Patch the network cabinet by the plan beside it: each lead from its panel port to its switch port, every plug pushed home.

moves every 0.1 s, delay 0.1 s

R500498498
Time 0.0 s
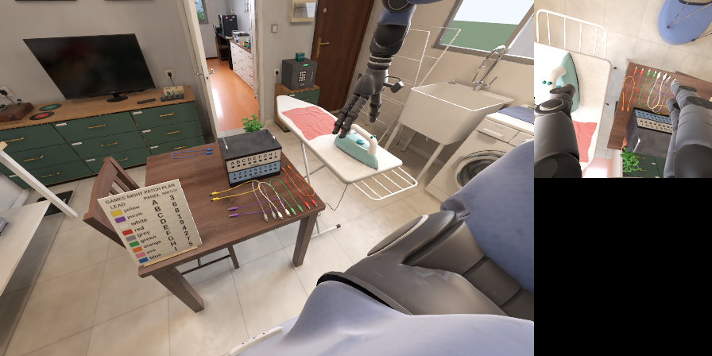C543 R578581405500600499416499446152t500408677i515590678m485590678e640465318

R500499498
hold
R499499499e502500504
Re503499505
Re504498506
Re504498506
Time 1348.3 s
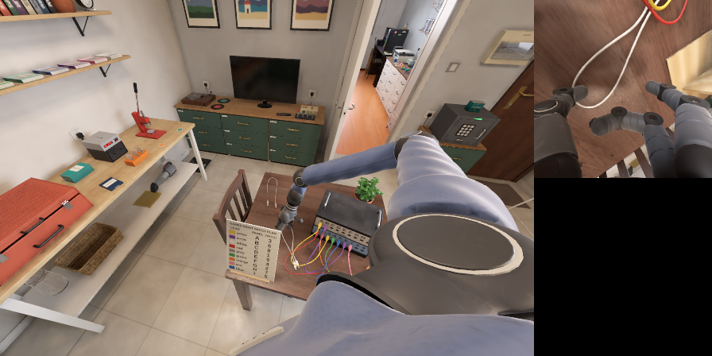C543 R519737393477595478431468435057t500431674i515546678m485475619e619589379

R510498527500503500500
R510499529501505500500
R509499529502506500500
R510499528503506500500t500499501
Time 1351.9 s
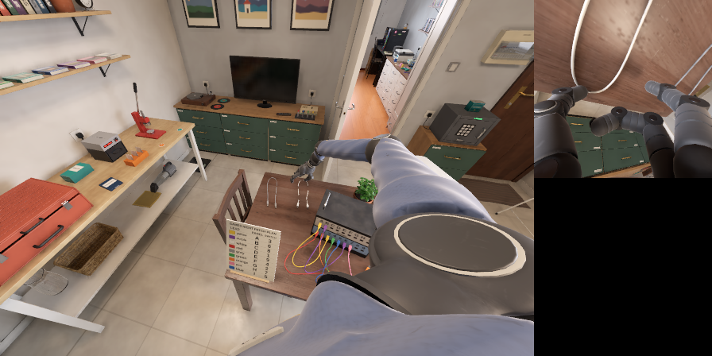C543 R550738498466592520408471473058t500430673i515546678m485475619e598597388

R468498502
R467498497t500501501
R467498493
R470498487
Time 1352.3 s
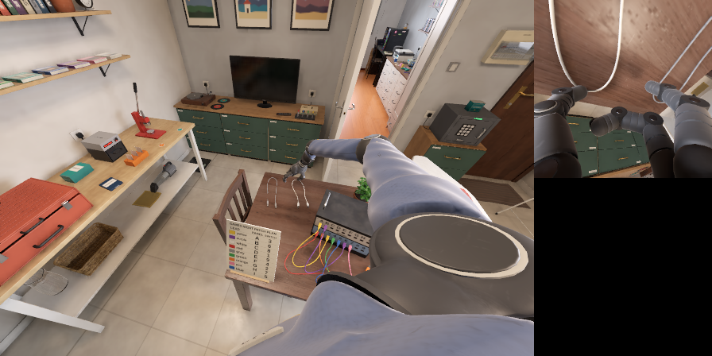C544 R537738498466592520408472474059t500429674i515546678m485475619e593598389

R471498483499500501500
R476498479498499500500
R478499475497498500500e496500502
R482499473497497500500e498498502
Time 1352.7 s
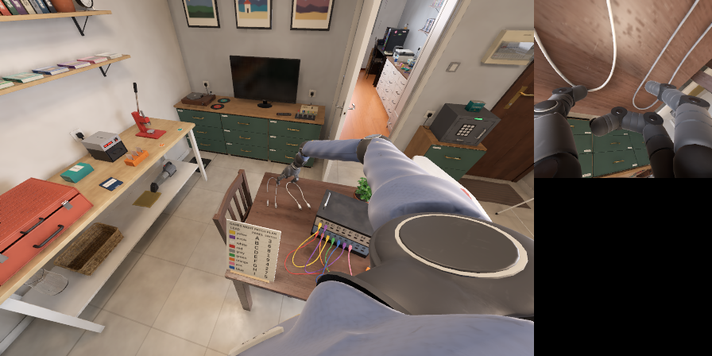C543 R526738490467593518408472473058t500430674i515546678m485475619e594597389

R484499471497495499500
R486499470497495499500
R487499470497495499500
R489499469497495500500
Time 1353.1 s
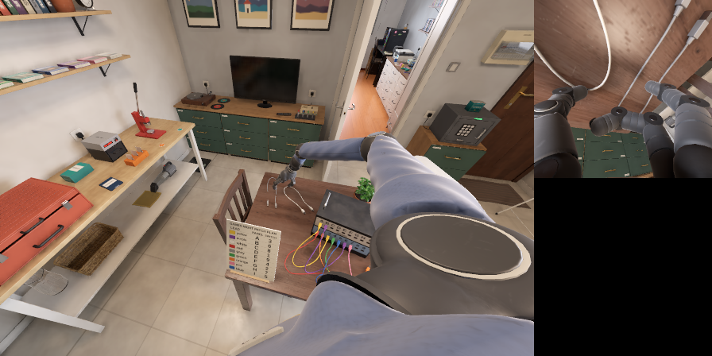C543 R520738478468594513409473468058t500430674i515546678m485475619e597595389

R491499469497495500500
R493499468496495499500
R493499468496495499500
R493499471497496500500
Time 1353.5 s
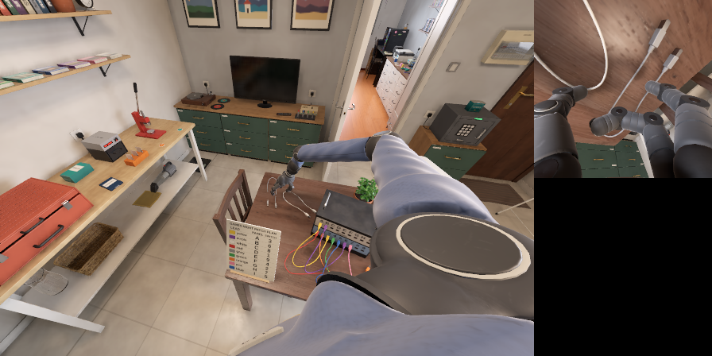C543 R517738465469595507411473462058t500430674i515546678m485475619e601594388

R495499475497496500500
R497499482497497500500
R498499488
hold
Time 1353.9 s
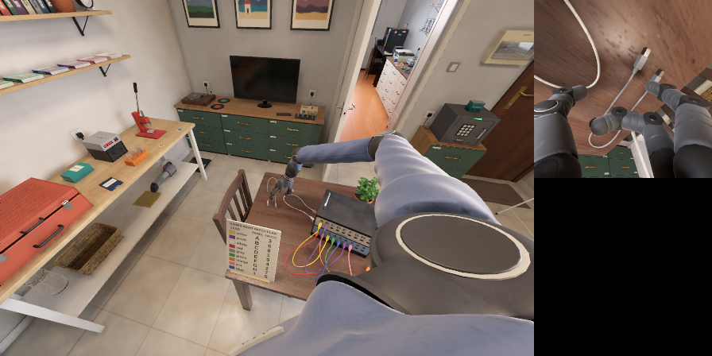C543 R515738457469595503413473459058t500430674i515546678m485475619e603593387

hold
hold
R498499496
R496499493499502501500
R494499487498504501500
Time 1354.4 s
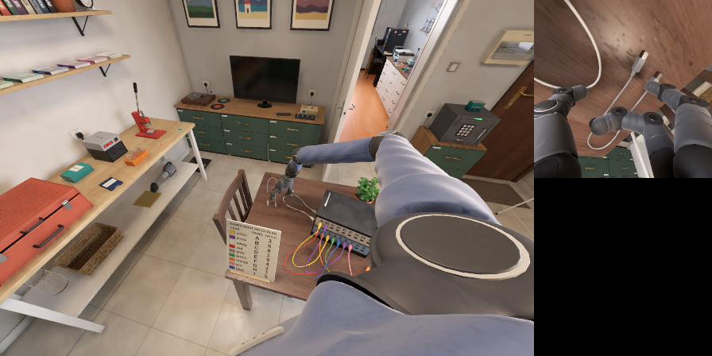C543 R515738456469595503413473459058t500430674i515546678m485475619e603593387

R492498482497506501500
R489498478497507501500e502502498
R487498476497509501500e503502498
R486498476497510502500
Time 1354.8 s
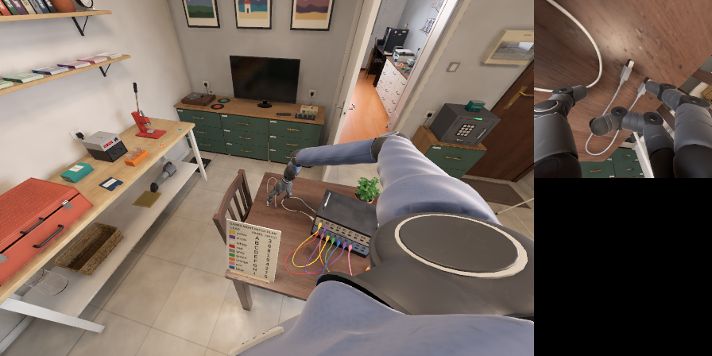C543 R511737449469595502410471468058t500430674i515546678m485475619e606593385

R485499476497510502500
R484499478497510501500
R481499480496512501500
R480499481496513502500
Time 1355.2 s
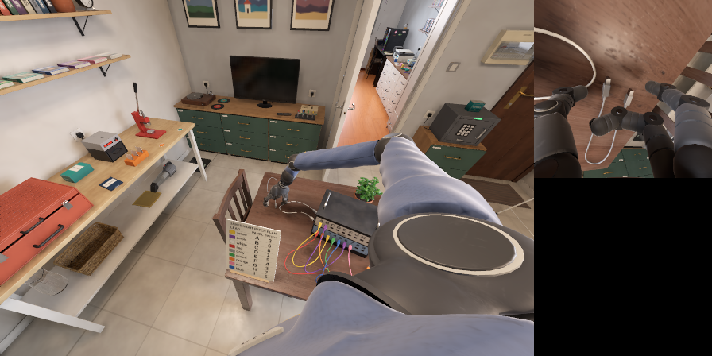C543 R505737440468595503406469483058t500430674i515546678m485475619e607595384

R479499483497513502500
R478499484498513502500
R477499485498513502500
R476499488498514501500e489508502
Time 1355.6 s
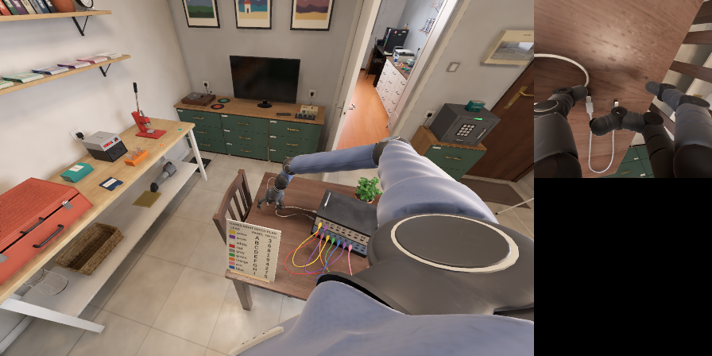C543 R496736433468595506405468502058t500430674i515546678m485475619e606598384

R476500491498514501500
R478500495498515501500
R481500498498516501500
R481500500499517502500
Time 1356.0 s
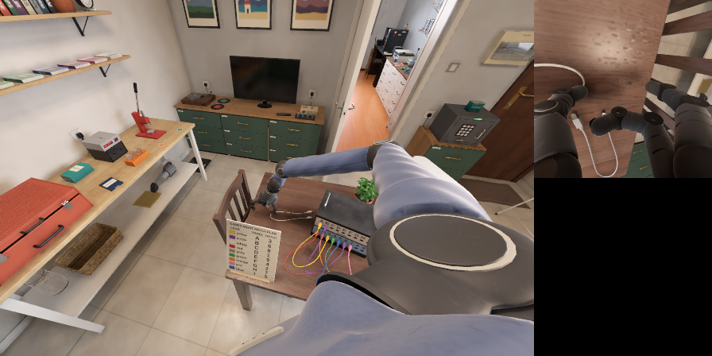C543 R488737430470595509408469523058t500429674i515546678m485475619e600602385

R482499501500517502500
R482500502500517501500
R482500502500517501500
R484500502500516501500e487508502
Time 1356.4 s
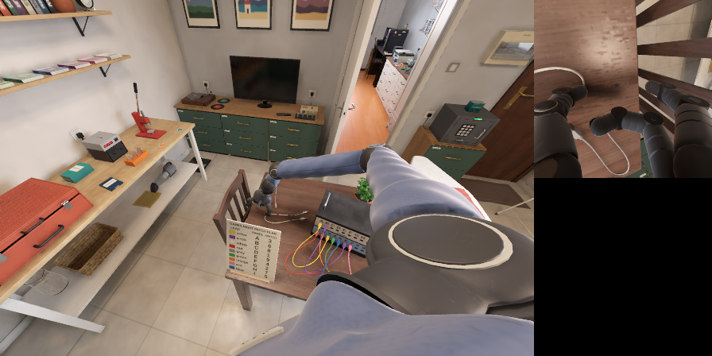C543 R480737431473595515416469545059t500429674i515546678m485475619e595606386

R487500501501514501500
R490499501501510501500
R494500500501506501500
R496500500501503501500
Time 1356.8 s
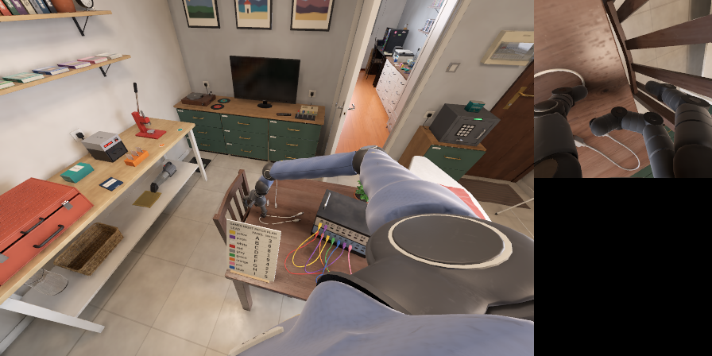C543 R476737432476595519425469558058t500429674i515546678m485475619e592608386

hold
hold
hold
R500500497501502501500
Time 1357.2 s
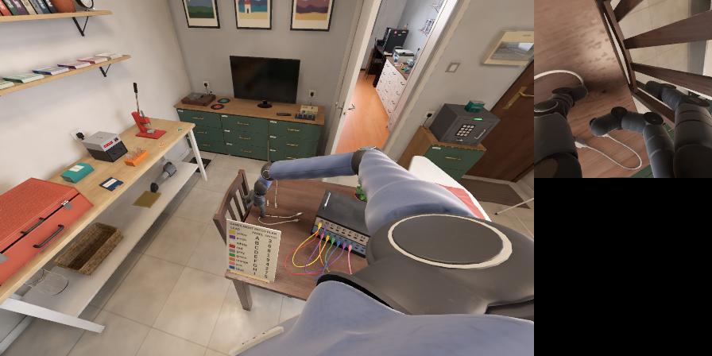C543 R476737433476595520426469560058t500429674i515546678m485475619e591608387

R502500493501504502500
R505499487501506502500
R508499482500509501500
R512500478500511501500
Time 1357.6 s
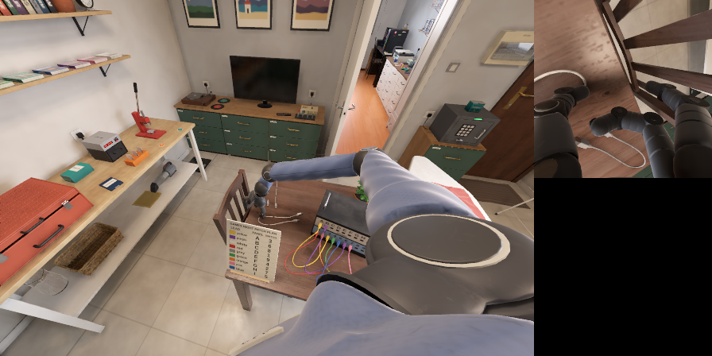C543 R477737429477595522430468564055t500433674i515546678m485475619e594609385

R515500476501513500500
R517500476501513500500e515501493
R517500476500513500500e514500494
R519500478500513500500e515501493
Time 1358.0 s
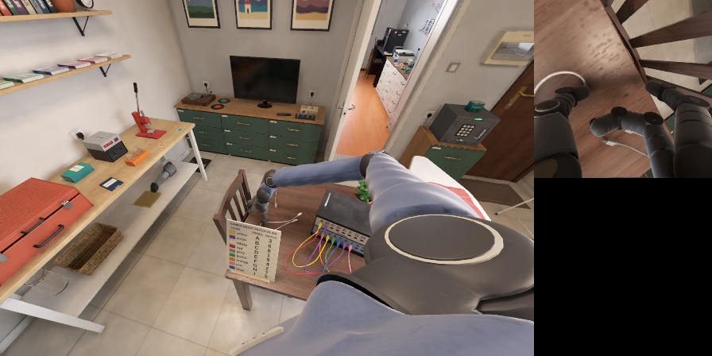C543 R483737420481595526443468575054t500434674i515546678m485475619e600609382

R520500479500514500500e515501492
R522500481500514500500
R523500482501513500500
R524500483501513500500
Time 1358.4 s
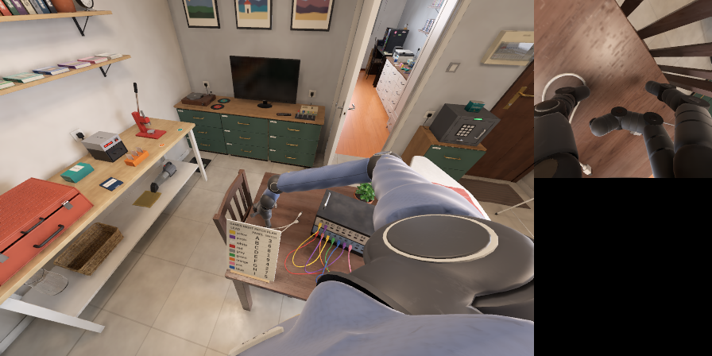C543 R492737412486595529459468585054t500434674i515546678m485475619e606610379

R524500483500512500500
R525500484500510500500
R526500484501508499500
R528500484501507499500e518492493
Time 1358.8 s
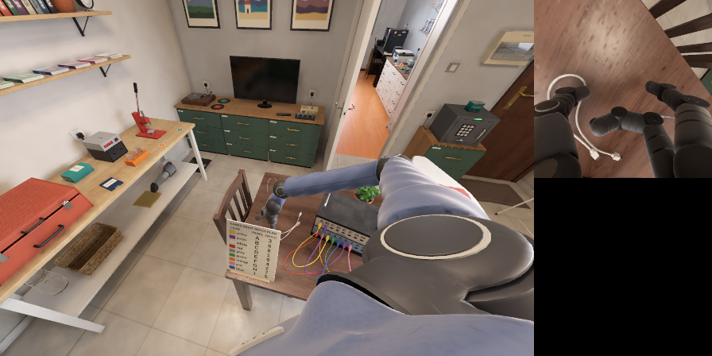C543 R502737406491595531474468591054t500434674i515546678m485475619e613609375

R528500486501505500500
R529500489500504500500
R530500492
R530500495500498499500
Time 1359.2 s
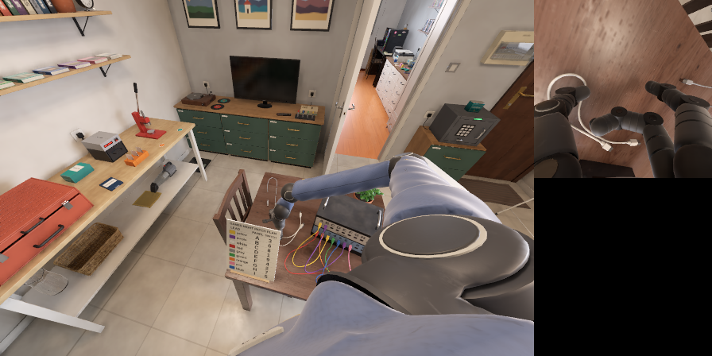C543 R513737401493595531481468593054t500434674i515546678m485475619e621604372

R530500499501494499500
R527500503501491500500
R523500505501490500500
R517500505501491500500
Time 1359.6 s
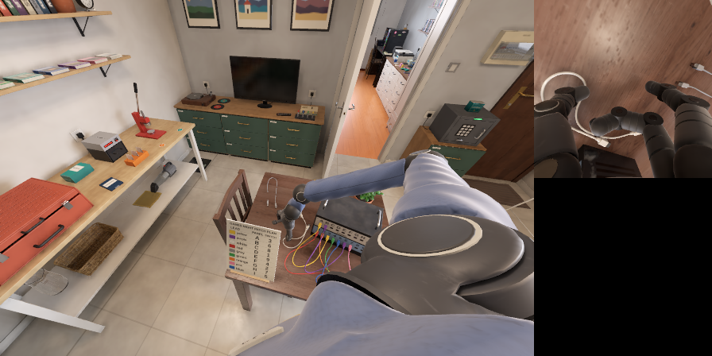C543 R524737401491595530473468591055t500433674i515546678m485475619e630598368

R510499503501494500500
R502494501
R496487498
R494476497
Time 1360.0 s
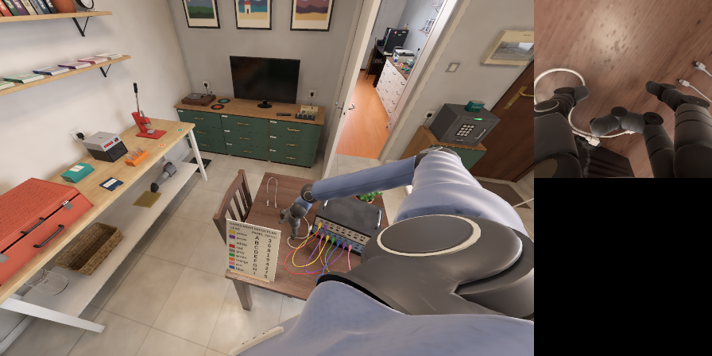C543 R527736402489595530467468589057t500431674i515546678m485475619e632595367

R494468497t500499500e504486502
R496476498e502488503
R498489499e501495501
hold
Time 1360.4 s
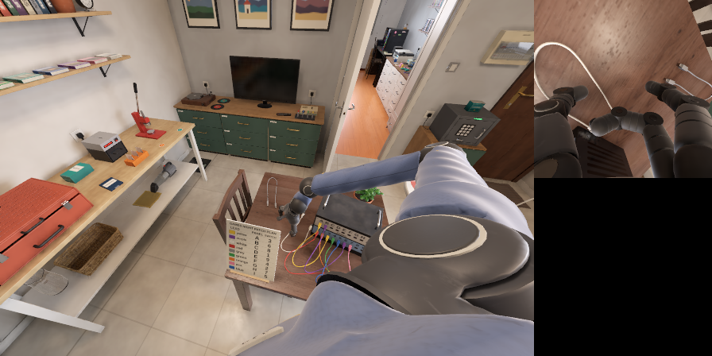C543 R525726402488595530467467588057t500430674i515546678m485475619e633591368

hold
hold
hold
hold
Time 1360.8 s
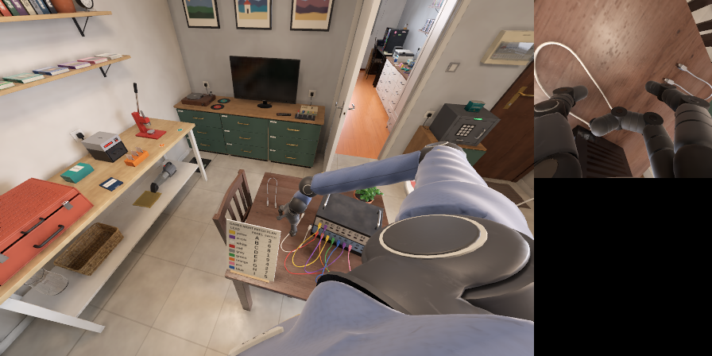C543 R525726402488595530467468589058t500430674i515546678m485475619e633592368

hold
hold
hold
hold
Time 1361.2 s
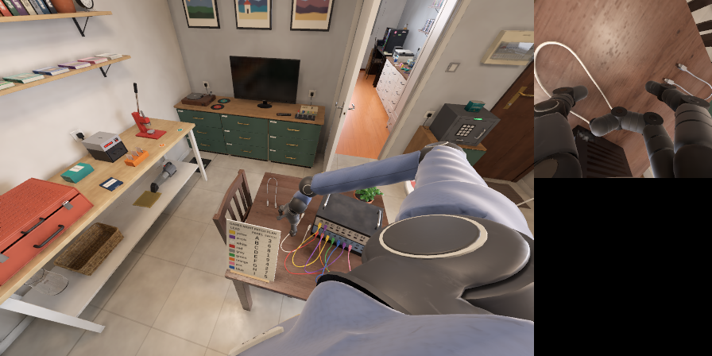C543 R525726402489595530467468589058t500430674i515546678m485475619e633592368

hold
Rt500505501i500487501
Rt500524504i500488502
Rt500525504i500488501
Rt500524502i500487500
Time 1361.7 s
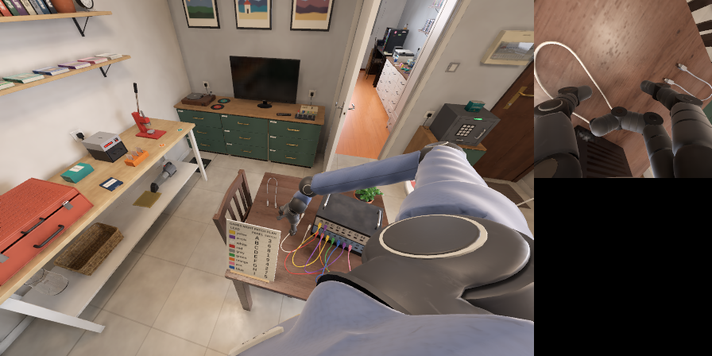C543 R525726402489595530467468589034t500448678i515535680m485475619e633592368

Rt500514500i500486499
Rt500509499i500486498
Rt500506499i500489499
Rt500506499
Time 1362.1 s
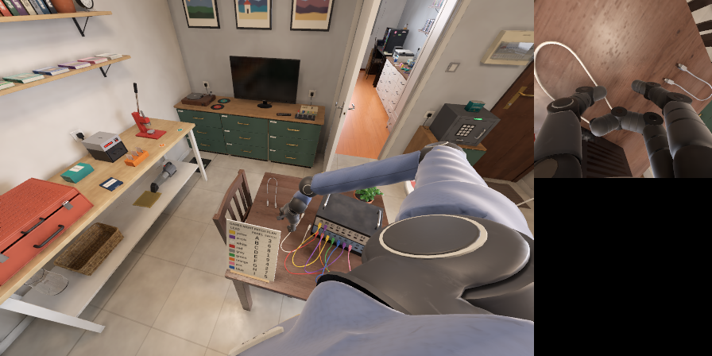C543 R525726402489595530467468589012t500463677i515520679m485475619e633592368

Rt500506498
Rt500506498
Rt500505498
Rt500505498
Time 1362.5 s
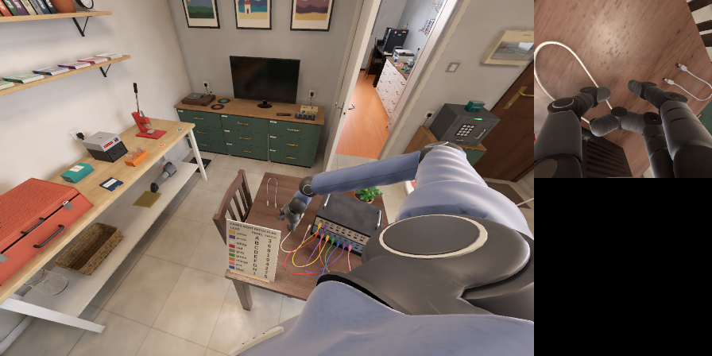C543 R525726402489595530467468589003t500470675i515517679m485475619e633592368

R500497498t500504498
R499489499500499500500t500504498
R497479501500497499500t500504498
R494470504501492498500t500504497
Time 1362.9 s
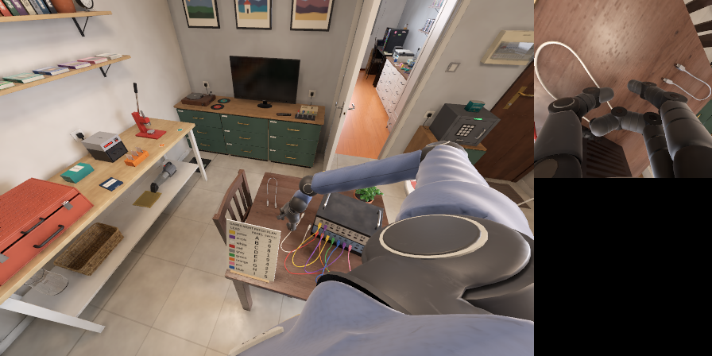C543 R525722402488595530465468588000t500475673i515516679m485475619e634590368

R492466506501486497500t500503497
R490470509501480495500t500503497
R487475512502475494500t500503498
R486483512502472494500
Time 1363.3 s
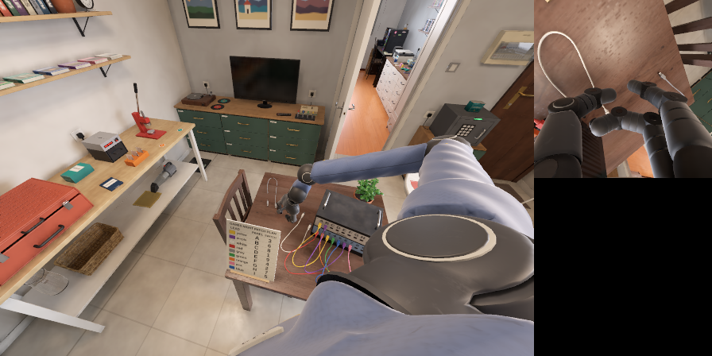C543 R520710406486595529440469574000t500479669i515516679m485475619e634586369

R486486512503472495500
R487488511503472495500e497494505
R487487511503472495500
R487487512503472495500
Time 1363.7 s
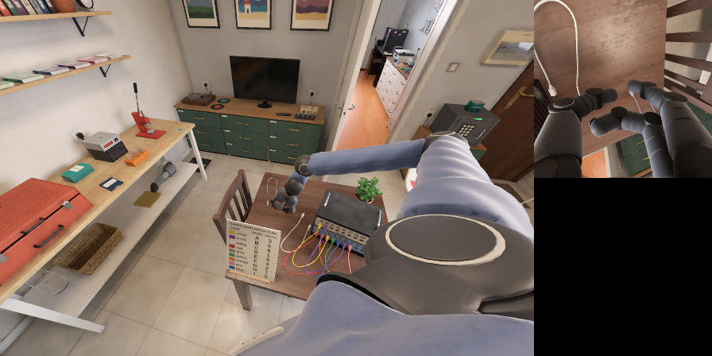C543 R515705411481595526413472541000t500480669i515516679m485475619e631584371

R488488512504472495500
R487488511505472496500
R487488510505472496500
R487488511505472496500
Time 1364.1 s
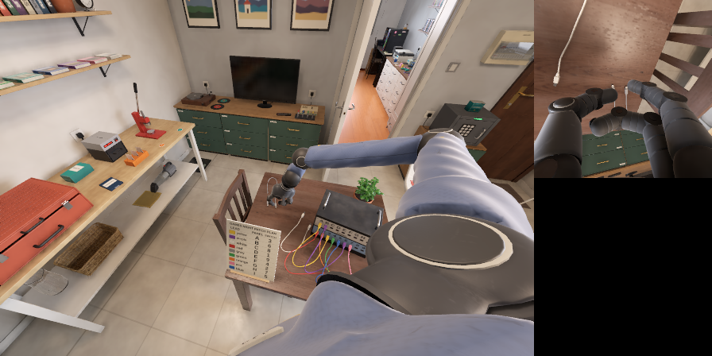C543 R510701416477595523403476501000t500480669i515516679m485475619e630583373

R487488511505472496500
R487488511505473496500e493495507
R487488511505473496500
R487487512506472497500
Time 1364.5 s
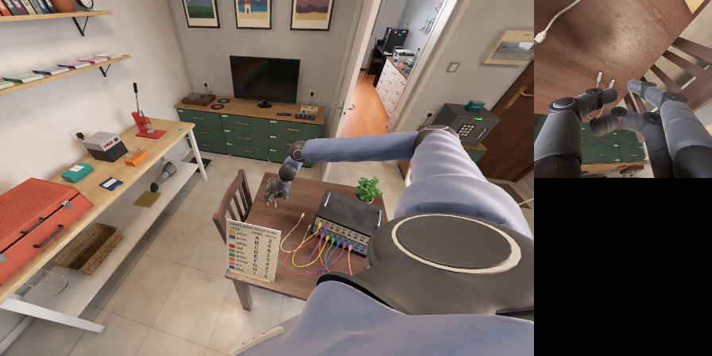C543 R504696422474594520410483460000t500480669i515516679m485475619e626581376

R487488511507472497500
R488488511507472497500
R487488511507472497500
R487487512507472498500
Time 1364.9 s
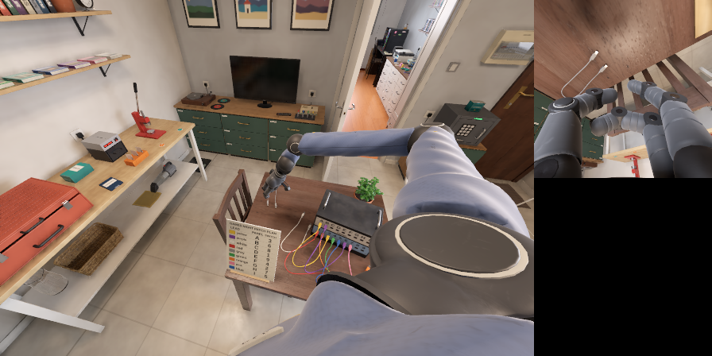C543 R499692427469594518434492426000t500480669i515516679m485475619e623580378

R487488511507473498500
R487487512508473498500e491495507
R486487512508473498500
R486487511508473498500
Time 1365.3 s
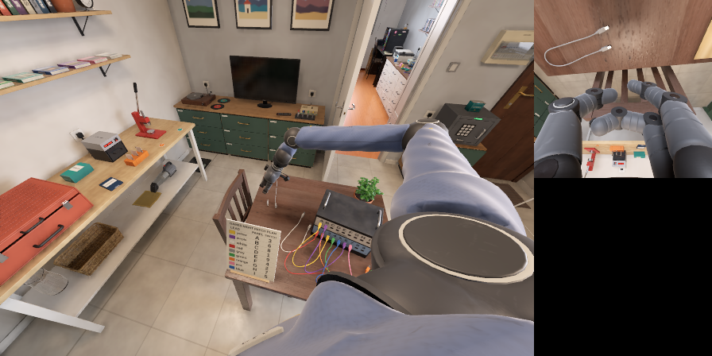C543 R493687432465593514468503405000t500480669i515516679m485475619e620579381

R486488511509473498500
R486487513509473499500
R486486513509473499500
R486486513509473499500
